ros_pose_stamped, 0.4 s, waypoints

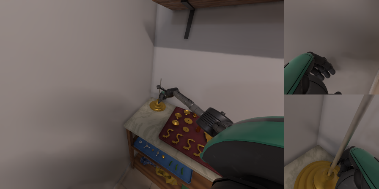R 628 -501 70, 24 28 -93, 77 -64 1, 34, tips 15 13 125, 15 80 125, 6 44 75, -10 41 66, -21 39 60. L 268 230 -13, -3 4 -100, -100 5 3, 39, tips 15 -20 124, 21 -74 125, 4 -74 126, -12 -75 122, -28 -76 109. Base. Head -28 33. Camera 88 -41 603, 73 -39 -56, -46 -89 1
right_pose: {position: {x: 0.6276, y: -0.5013, z: 0.0699}, orientation: {x: -0.889, y: -0.417, z: -0.172, w: 0.078}}
right_gripper: {position: 0.0335}
right_thumb: {thumb_x: 0.0149, thumb_y: 0.0134, thumb_z: 0.1246}
right_index: {index_x: 0.0152, index_y: 0.0803, index_z: 0.1255}
right_middle: {middle_x: 0.0062, middle_y: 0.0436, middle_z: 0.0745}
right_ring: {ring_x: -0.0099, ring_y: 0.0406, ring_z: 0.0657}
right_little: {little_x: -0.0212, little_y: 0.0389, little_z: 0.0595}
left_pose: {position: {x: 0.2679, y: 0.2302, z: -0.0133}, orientation: {x: -0.690, y: 0.723, z: 0.027, w: 0.003}}
left_gripper: {position: 0.0390}
left_thumb: {thumb_x: 0.0147, thumb_y: -0.0197, thumb_z: 0.1243}
left_index: {index_x: 0.0210, index_y: -0.0736, index_z: 0.1254}
left_middle: {middle_x: 0.0041, middle_y: -0.0736, middle_z: 0.1255}
left_ring: {ring_x: -0.0124, ring_y: -0.0746, ring_z: 0.1217}
left_little: {little_x: -0.0276, little_y: -0.0765, little_z: 0.1092}
base: {forward: 0.0000, left: 0.0000, turn_left: 0.000}
head: {pan: -0.481, tilt: 0.578}

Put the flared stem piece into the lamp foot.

right_pose: {position: {x: 0.6297, y: -0.4994, z: 0.0689}, orientation: {x: -0.889, y: -0.416, z: -0.172, w: 0.077}}
right_gripper: {position: 0.0336}
right_thumb: {thumb_x: 0.0150, thumb_y: 0.0137, thumb_z: 0.1246}
right_index: {index_x: 0.0154, index_y: 0.0800, index_z: 0.1254}
right_middle: {middle_x: 0.0062, middle_y: 0.0435, middle_z: 0.0745}
right_ring: {ring_x: -0.0099, ring_y: 0.0406, ring_z: 0.0658}
right_little: {little_x: -0.0209, little_y: 0.0390, little_z: 0.0596}
left_pose: {position: {x: 0.2677, y: 0.2302, z: -0.0132}, orientation: {x: -0.690, y: 0.723, z: 0.027, w: 0.003}}
left_thumb: {thumb_x: 0.0148, thumb_y: -0.0193, thumb_z: 0.1245}
left_index: {index_x: 0.0209, index_y: -0.0738, index_z: 0.1255}
left_middle: {middle_x: 0.0041, middle_y: -0.0737, middle_z: 0.1252}
left_ring: {ring_x: -0.0125, ring_y: -0.0750, ring_z: 0.1217}
left_little: {little_x: -0.0275, little_y: -0.0766, little_z: 0.1091}
base: {forward: -0.0001, left: 0.0002, turn_left: 0.001}
head: {pan: -0.480, tilt: 0.577}
